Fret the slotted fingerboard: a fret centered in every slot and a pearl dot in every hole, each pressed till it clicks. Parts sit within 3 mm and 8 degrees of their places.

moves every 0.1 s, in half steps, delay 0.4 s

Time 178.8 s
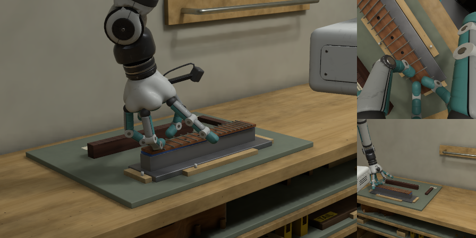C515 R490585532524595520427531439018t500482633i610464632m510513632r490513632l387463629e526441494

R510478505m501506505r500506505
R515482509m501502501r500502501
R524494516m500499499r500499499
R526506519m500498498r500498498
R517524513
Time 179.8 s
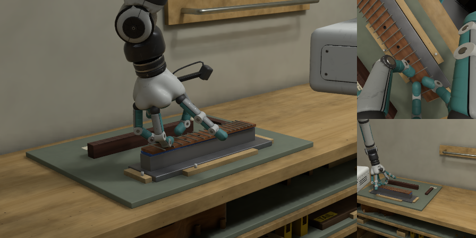C515 R494585535523595519427530439019t500482633i611464631m511514632r490514632l387463629e528440496

R513478506m499504505r499504505
R515484509m500502501r499502501
R523494514m500499499r500499499
R524506516m500498498r500499498
R517522513
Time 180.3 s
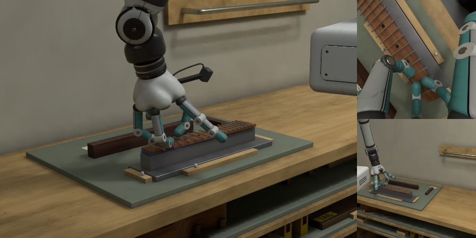C515 R494585535523595519427530439020t500482633i611464631m511515633r490515633l387463629e529439497

R509532506m500499499
R506530501r500500501
R507522503m500503503
R509500504r499504505
R509482504m500506505r499505506
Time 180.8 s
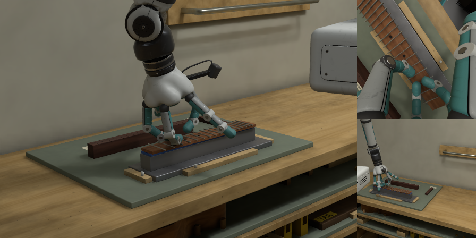C515 R498584539524595519427531439020t500482633i611464631m510515633r489515633l387463629e530439499

R510478505m500505504r498504505
R514482508m500501501r499501501
R522494512m500499499r500500499
R522508517r500499498
R515524512
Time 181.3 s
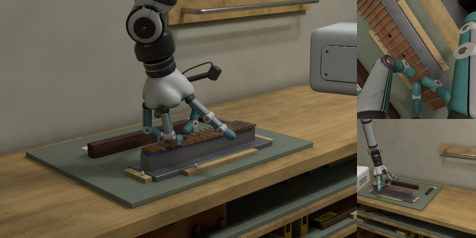C515 R498585539523596519427530439018t500482633i611464631m511513632r490514632l387463629e531439499

R508532505
R506528501
R508522502m499503503
R508500502m500505504r499505504
R508482502m500506505r499506505
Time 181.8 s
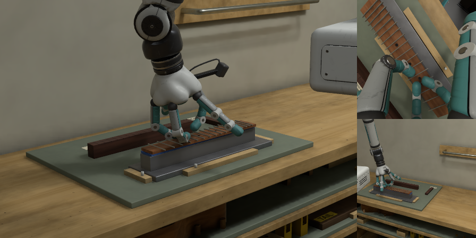C515 R502585542524595519427531439019t500482633i611464631m511514632r490514632l387463629e532438501

R509478504m500505504r499505504
R511482507m500502501r500501501
R520494514m500499499r500499499
R522508517
R516524511
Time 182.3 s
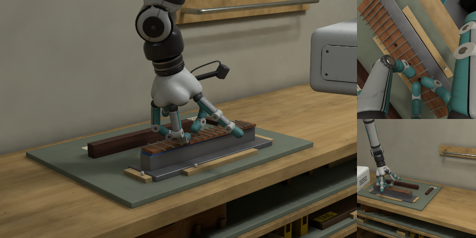C515 R502585542523595519427530439019t500482633i611464631m510514633r490515632l387463629e533438501

R508530505
R506528501
hold
R508502502m500505504r499504504
R508482502m500506504r499505505
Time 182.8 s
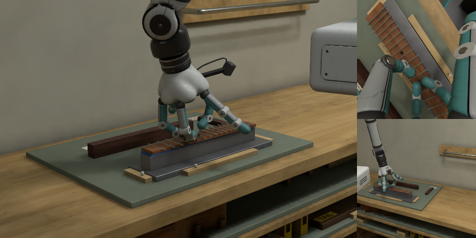C515 R506585545523595519427530439019t500482633i611464631m511514632r490514631l387463629e534438503

R507478503m501505504r499505504
R511482507m501502501r500502501
R521494511m500499499r500500499
R521508515
R513524510r500499499
